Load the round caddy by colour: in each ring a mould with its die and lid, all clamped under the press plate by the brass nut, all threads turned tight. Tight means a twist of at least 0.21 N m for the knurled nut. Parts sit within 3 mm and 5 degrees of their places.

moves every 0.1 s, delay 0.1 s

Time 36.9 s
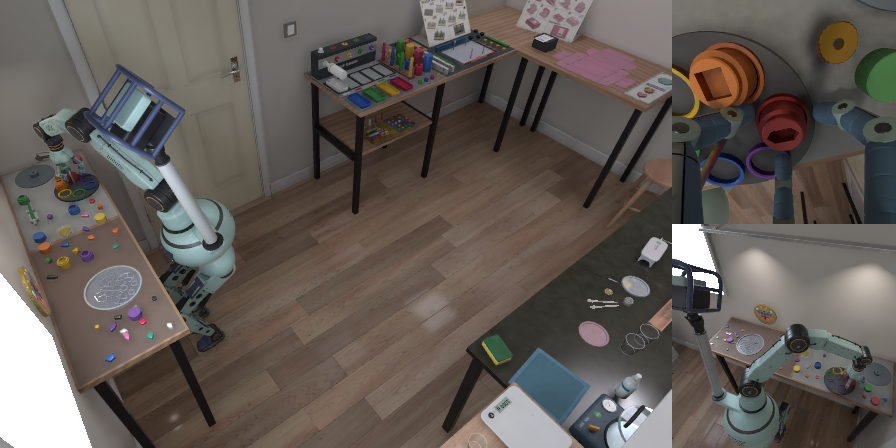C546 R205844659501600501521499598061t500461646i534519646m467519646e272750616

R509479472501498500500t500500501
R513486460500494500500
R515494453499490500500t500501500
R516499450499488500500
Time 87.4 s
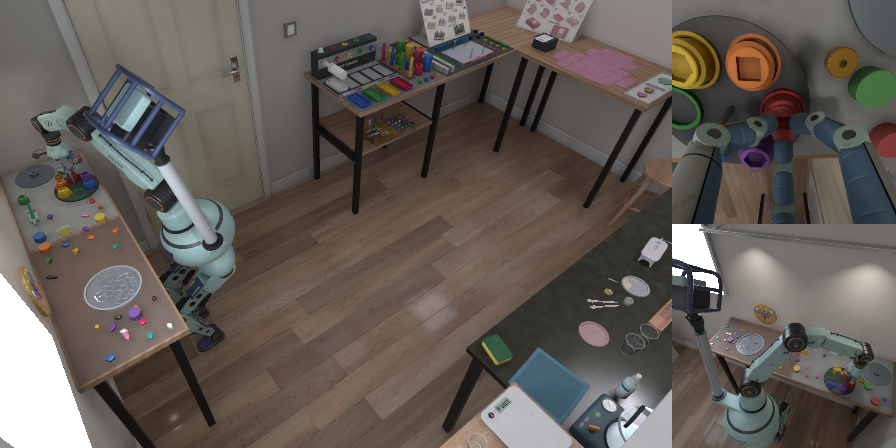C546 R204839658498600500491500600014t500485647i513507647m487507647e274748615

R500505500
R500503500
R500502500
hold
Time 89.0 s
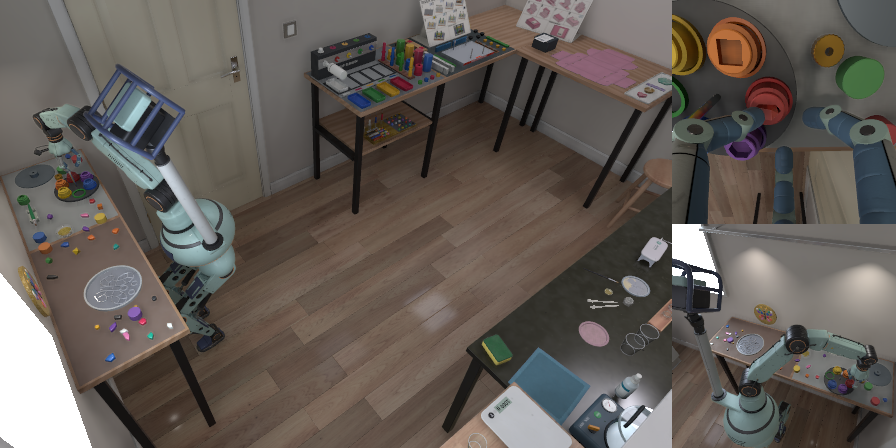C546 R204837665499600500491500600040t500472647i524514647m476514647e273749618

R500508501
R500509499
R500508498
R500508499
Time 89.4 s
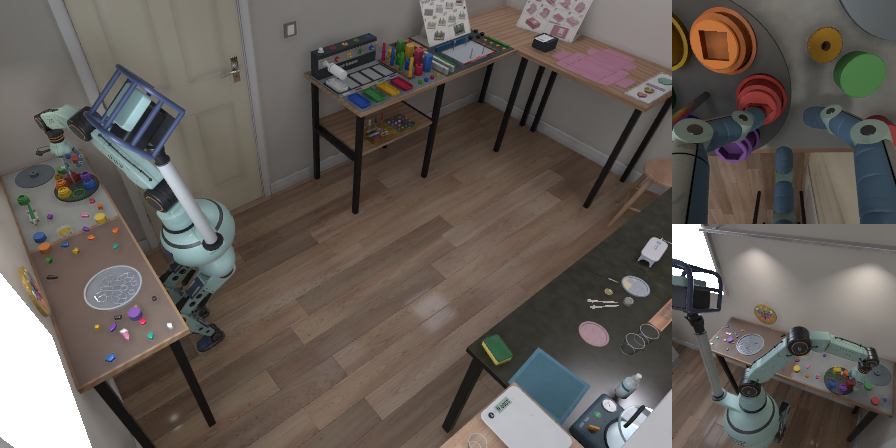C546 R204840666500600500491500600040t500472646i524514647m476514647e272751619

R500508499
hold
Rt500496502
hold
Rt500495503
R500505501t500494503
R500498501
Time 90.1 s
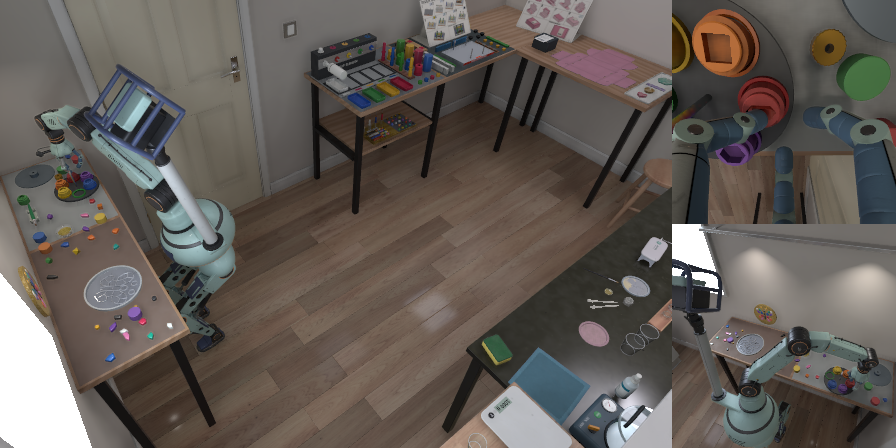C546 R204841665500600499490501600038t500475645i524514647m476514647e272751619

R503489500t500493503
R516484496
R530483492t500501500
R541489487t500503499
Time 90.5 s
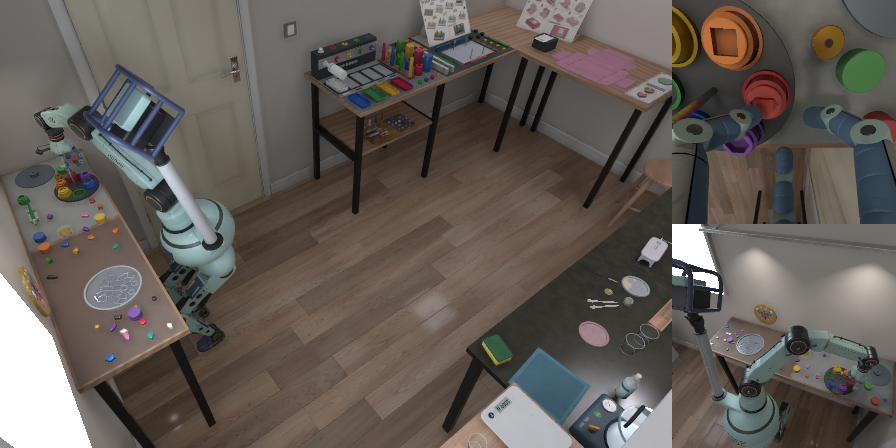C546 R207837665500600500491500600042t500468648i524514647m476514647e275748618

R546497482
R544501474t500502499
R539501466500501499500
R533501460
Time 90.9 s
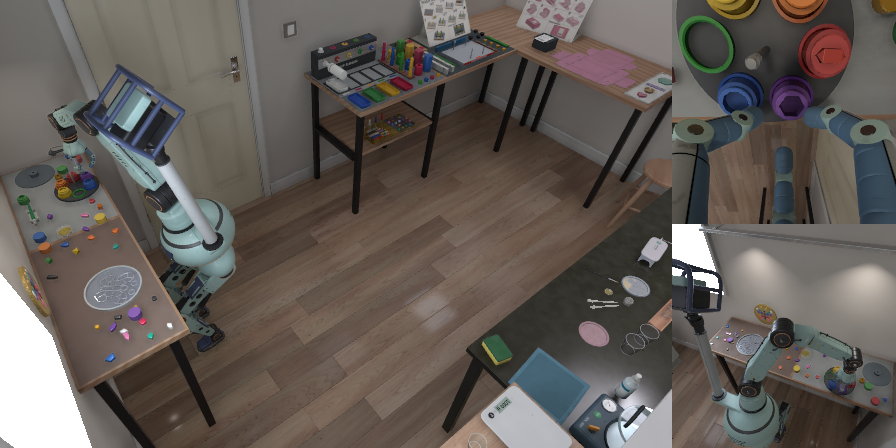C546 R225834657500600500491500600041t500471647i524514647m476514647e288737608

R529501457
R526501454
R524502452
R523504453499501500500
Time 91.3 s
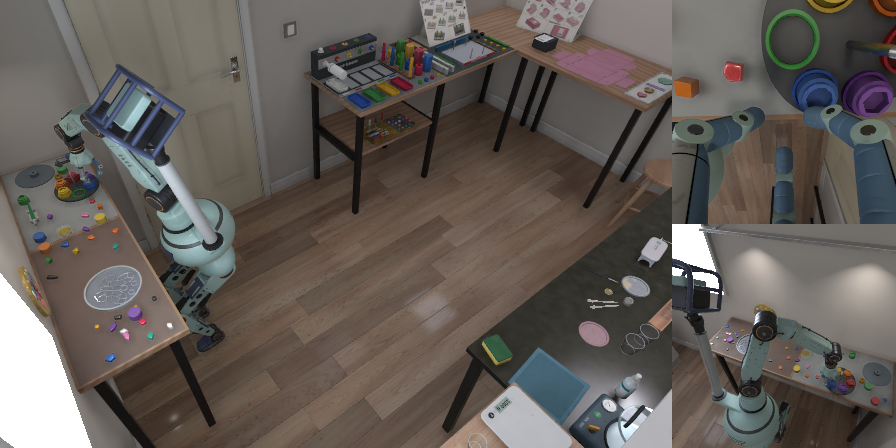C546 R239835638500600501491499600040t500472647i524514647m476514647e302730596

R523507455
R519512463
R514517471
R508518483
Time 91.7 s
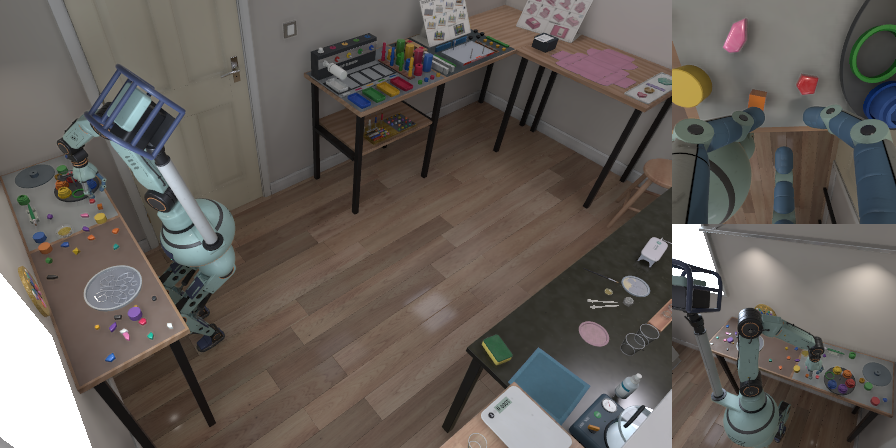C546 R248838620500600501492499600040t500472647i524514647m476514647e313727588

R503516492
R501510497
R500505499
hold
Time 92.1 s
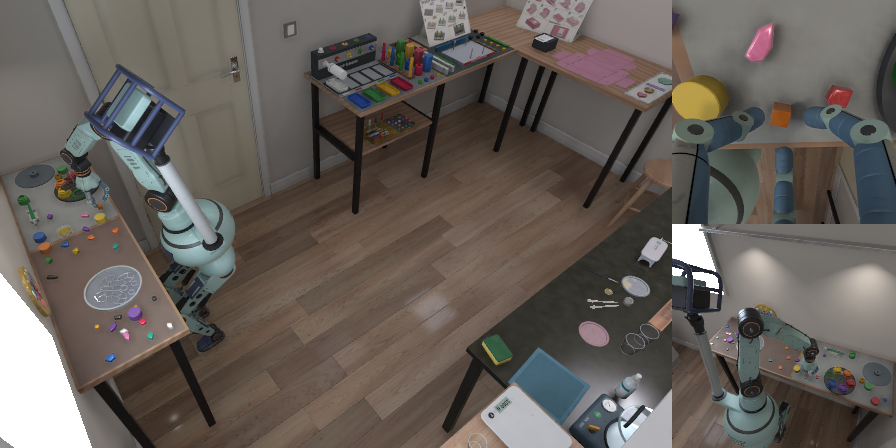C546 R251845615500600500492500600040t500472647i524514647m476514647e313728588

hold
R500500500
hold
R500501500t500506500i495497500m504497500
R500504499500498500500
R500508498500496500500t500506500i495497500m504497500
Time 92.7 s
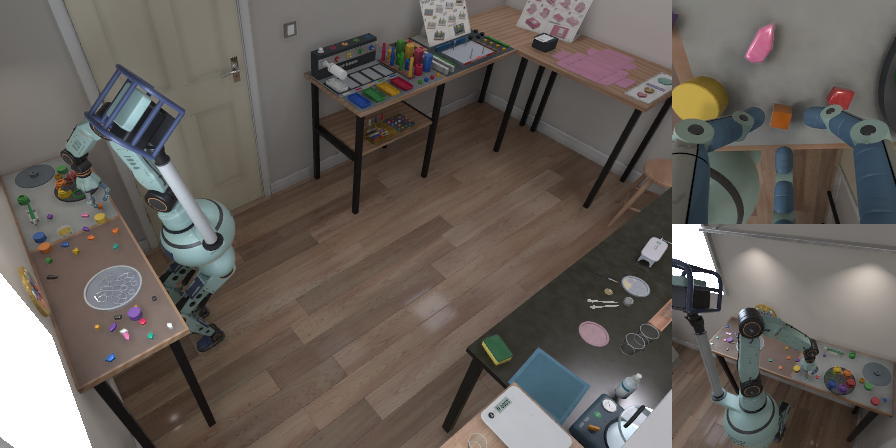C546 R251845615500600500492500600038t500473647i524513647m476514647e312728588

R500510498500497500500t500506500i495497500m505498500
R500511499t500506500i495497500m505498500
R500508500t500506500i495497500m505498500
Rt500506500i494497500m505497500
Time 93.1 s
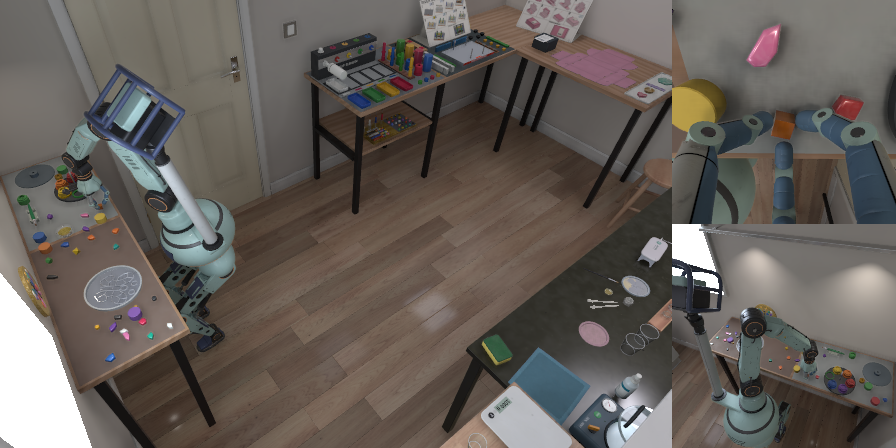C546 R251849614500600500489500599024t500481647i517510647m482511647e309728589

Rt500502499i497499499m502499499
Rt500503498i494497497m505497497
hold
Ri495497497
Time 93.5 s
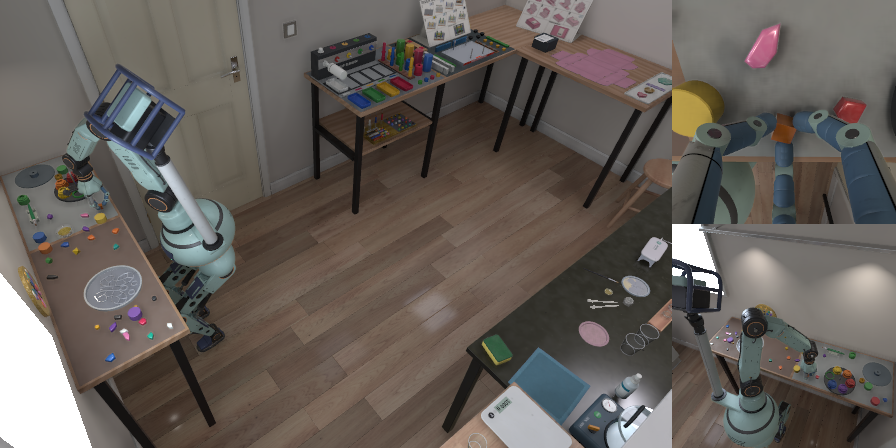C546 R250850614500600500489500599020t500484647i515509648m483510647e309728589

Rm505498498
hold
R500499500
R499491501500499500500
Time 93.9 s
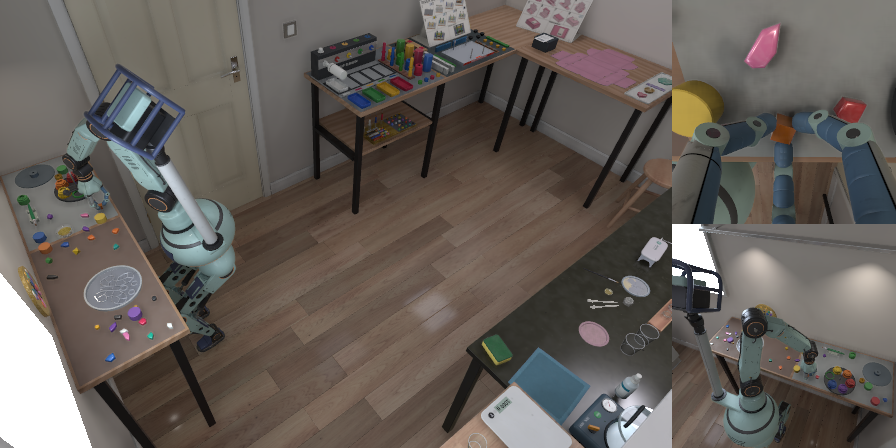C546 R250850614500600500489500599019t500484647i515508647m484509646e309728589

R495483502
R481481506500498500500
R466482510500496500500
R455485514500495500500
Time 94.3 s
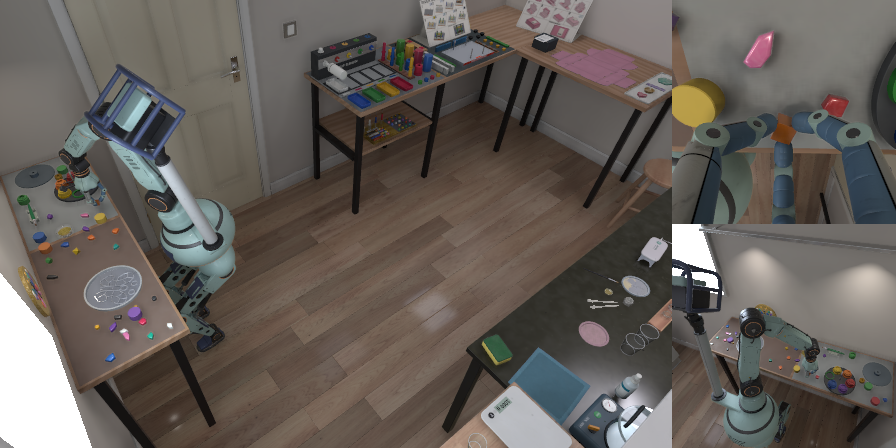C546 R247844615500600500487500599019t500484646i515508647m484509646e310728589

R450487515500494500500
R449488516500494500500
R450488516500495500500
R451488518500495501500
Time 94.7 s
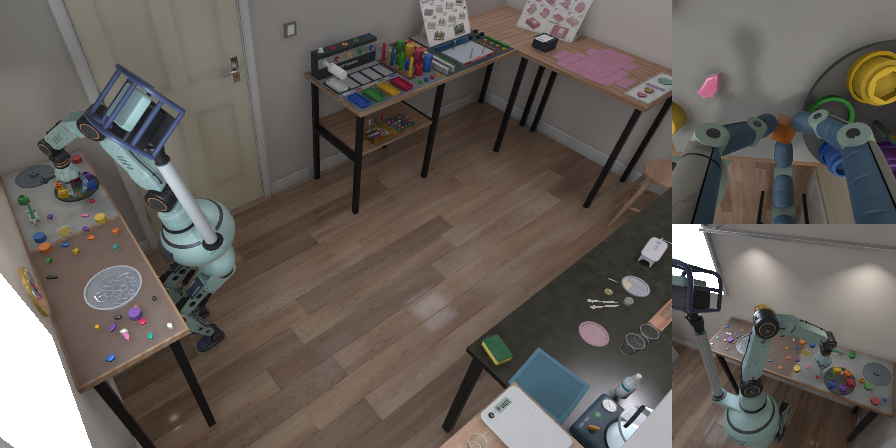C546 R226838622501600500478501598019t500484646i515508647m484509646e296733594

R452488521501495501500
R456488528501495501500
R462489534500494501500
R474497536500495501500
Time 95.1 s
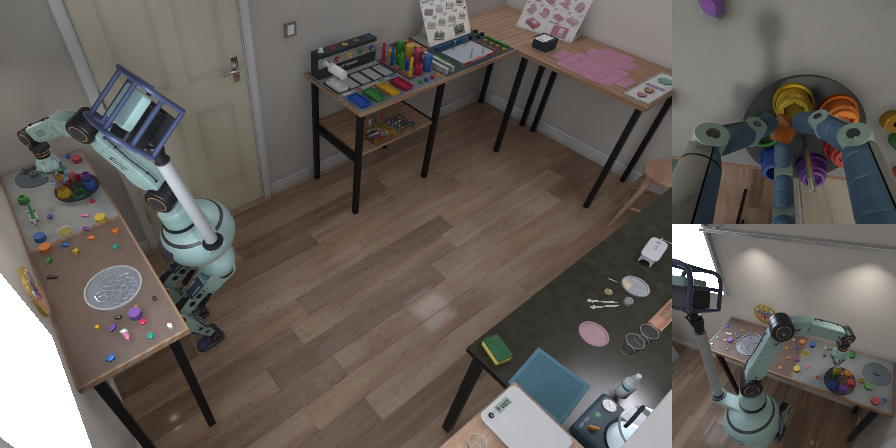C546 R205832631501600500471500596019t500484646i515508647m484509646e281741601

R485505532500496500500
R492511521500497500500
R496514510
R499511503501499501500
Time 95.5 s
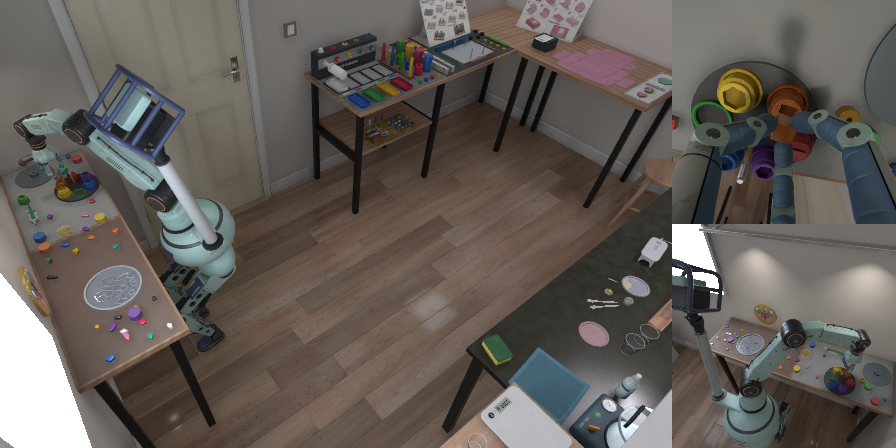C546 R197834644501600499465501594019t500484646i515508647m484509646e272748609

R500505500t500502499i495499498m506499498
hold
hold
hold
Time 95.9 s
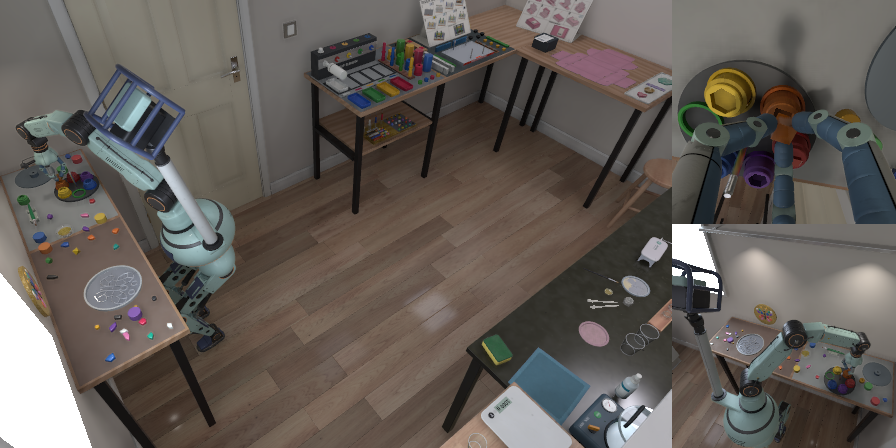C546 R197837645500600500464500593018t500484646i515508647m484509646e272749610

R501502499500497500500
R502504499500494500500
R501505499500495500500
R500506499
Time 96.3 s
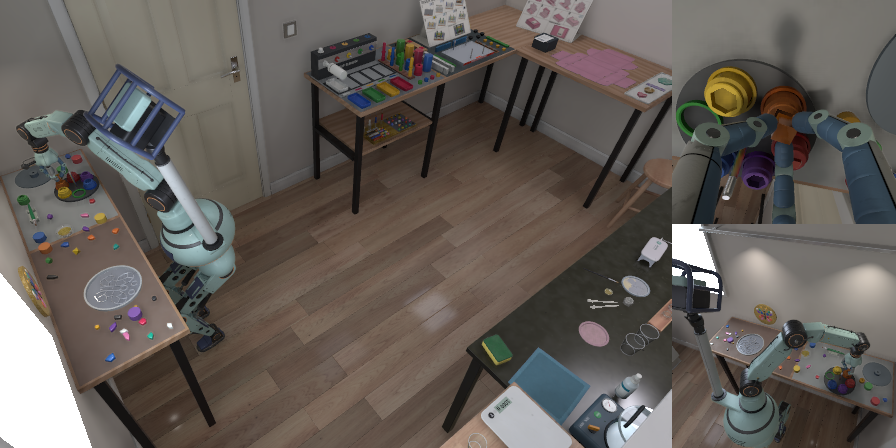C546 R197838645500600500460500592019t500485646i515508647m484509646e272749609

R500506500
R500504500
hold
hold
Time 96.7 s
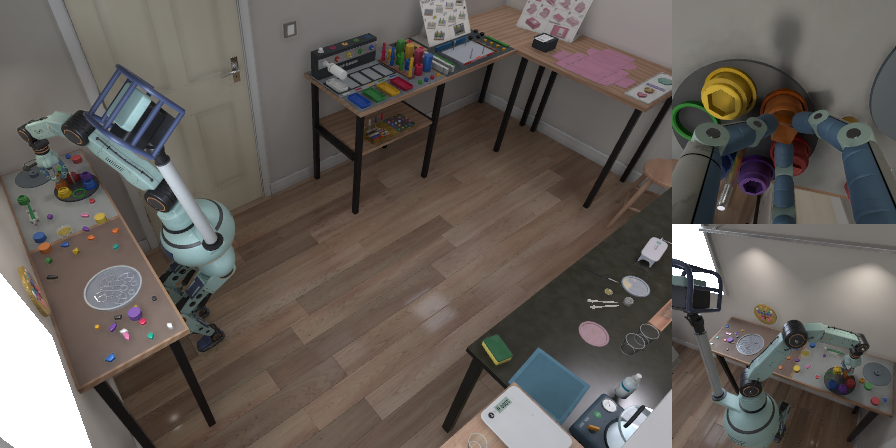C546 R197840645500600500458500591018t500485646i515509647m484510646e271749609

R500502500t500501500i496499499m504499499
Rt500501500i499500500m501500500
Rt500499500i501501500m499501500
R500499500t500496500i503502500m497501500
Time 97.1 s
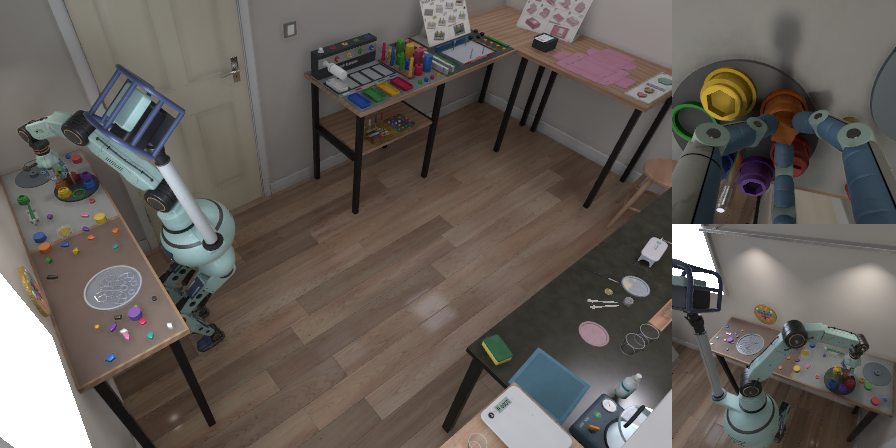C546 R197840645500600500458500591019t500485646i516509647m484510647e271749609

R500493500t500494500i504503500m496502500
R499487499t500489500i509505499m491505499
R495489493i507504500m494503500
R491494488t500494500
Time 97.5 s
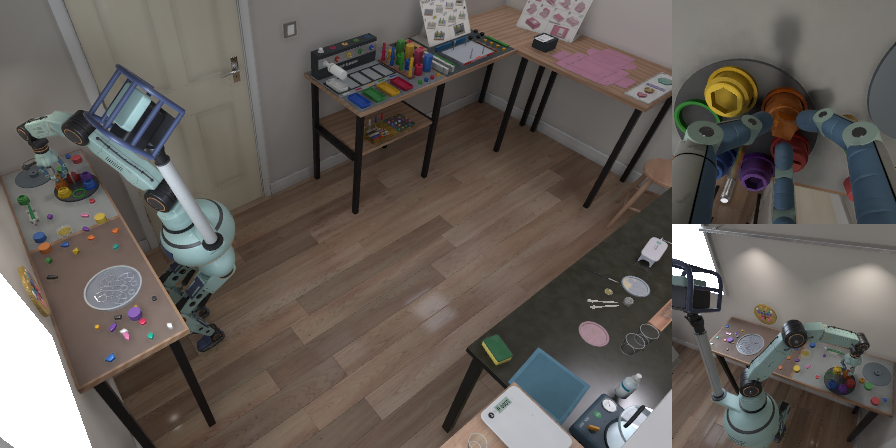C546 R197837644500600500458500591030t500478646i520512647m479512647e272748609

R491499488i501501500
R494502491
R497505496
R499508499
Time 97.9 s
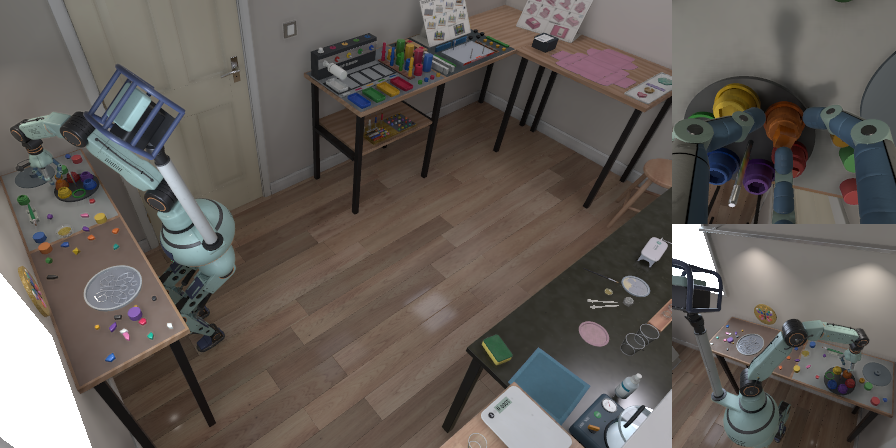C546 R194836640500600500458500591040t500473646i524514647m475514647e271749608

R500509501
R501510501m500501500
R501509501
R501507501
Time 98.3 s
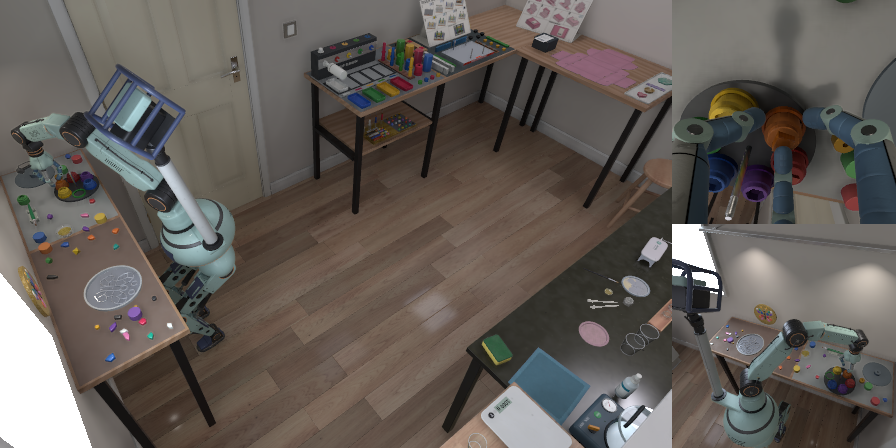C546 R194839640500600501458499591039t500473646i524514647m477513645e270750608

Rm498502502
Rm497503503
Rm496503504
Rm496504504
R499504500m495504504
R499497500m494505504
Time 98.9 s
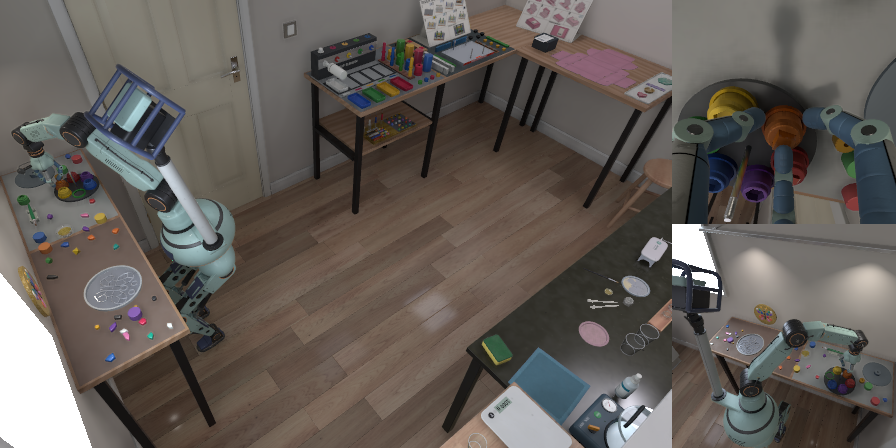C546 R194839640500600501458499591037t500473646i524514647m478512645e270750608

R501489498
R509484487499501500500
R516485475499503500500m501499499
R522492464500504500500m503498498
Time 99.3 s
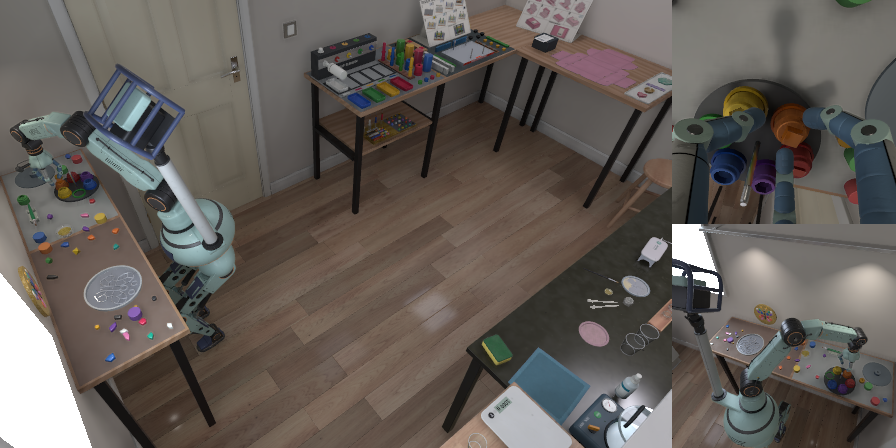C546 R196834636500600500459500591042t500473646i524514646m473517649e272748606

R525499459500505500500
R527503456500505500500
R528503456499505500500
R528503456499505500500m500499500
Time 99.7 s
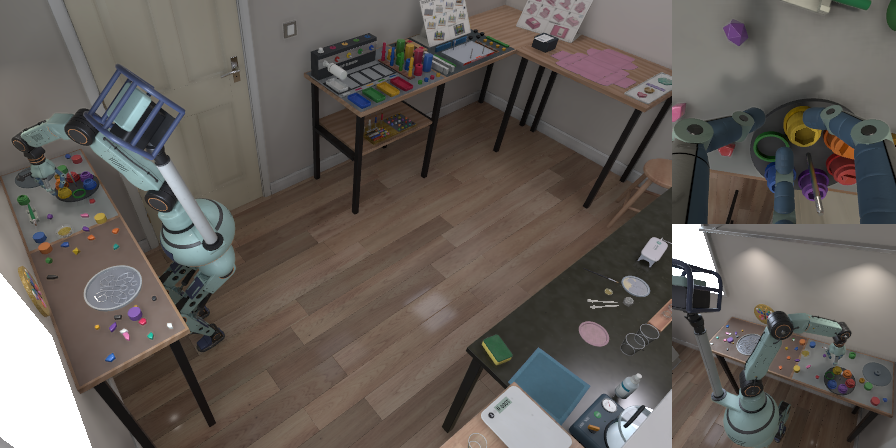C546 R207834619500600500466499594040t500473646i524514646m476515647e283739597

R527503456500505499500
R527503456500504499500
R527504456499504500500
R527504457499505500500
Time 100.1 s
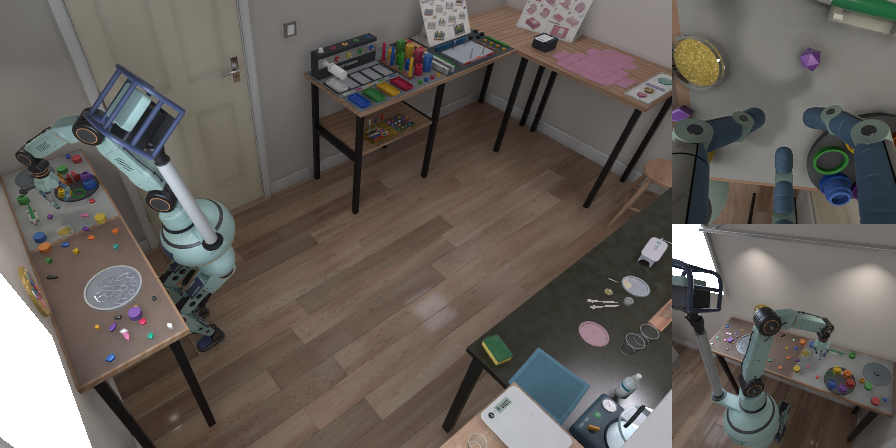C546 R219835599500600501473499596040t500473646i524514646m475514647e294734590

R527503457499505499500
R526503457499505499500
R526503457499505500500
R527503456499504500500
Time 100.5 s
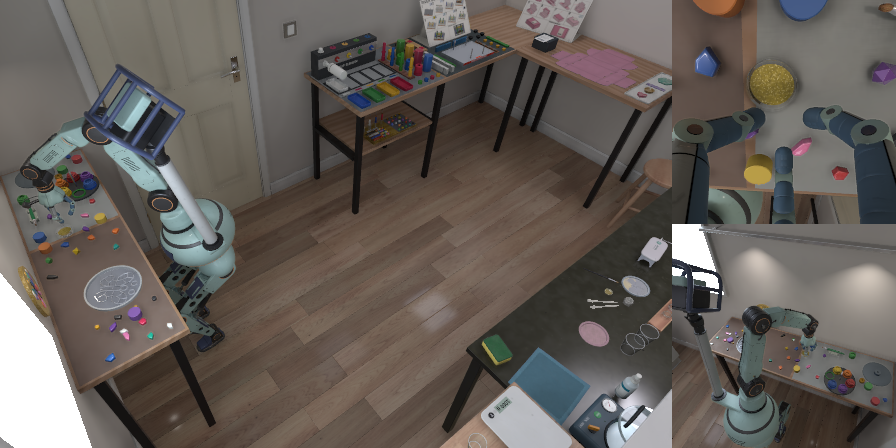C546 R231837580500600500480500598040t500473646i524514646m475514647e304730586

R527503456499504500500
R527504457499505499500
R526504458499505499500
R523508463500504500500
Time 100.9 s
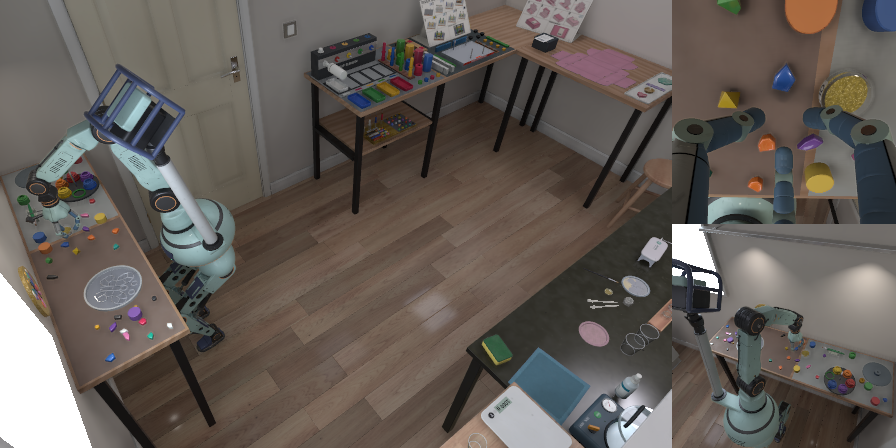C546 R243839562500600500487500599040t500473646i524514646m475514647e311728584

R519511470499503500500
R512513481499502499500
R506512490499502499500
R502509496
